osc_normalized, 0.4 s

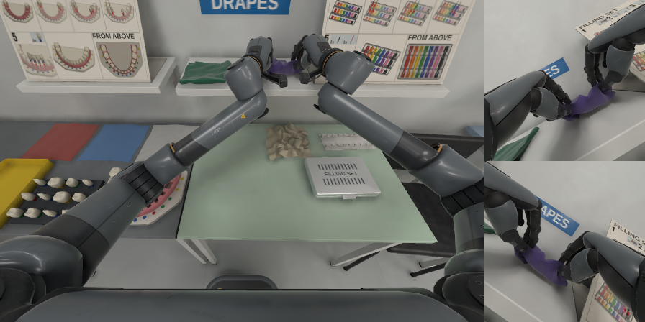R 728 -176 1167, 68 20 -71, 70 11 70, 0, tips 19 42 122, 25 58 124, 6 56 124, -14 43 56. L 724 -82 1165, 68 -29 -67, -68 8 -73, 0, tips 17 -39 124, 24 -55 126, 6 -53 125, -14 -42 56. Base. Head 0 52. Camera 126 0 1420, 61 0 -79, 0 -100 0

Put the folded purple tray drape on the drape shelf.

[-0.122, -0.017, -0.105, 0.011, 0.033, -0.005, 1.00, 0.000, 0.000, 0.000, 0.000, 0.000, 0.000, 0.000, 0.000, 0.000, 0.000, 0.000, 0.000, -0.123, -0.022, -0.107, 0.002, 0.033, 0.001, 1.00, 0.000, 0.000, 0.000, 0.000, 0.000, 0.000, 0.000, 0.000, 0.000, 0.000, 0.000, 0.000, 0.000, 0.000, 0.000, 0.000, 0.000]
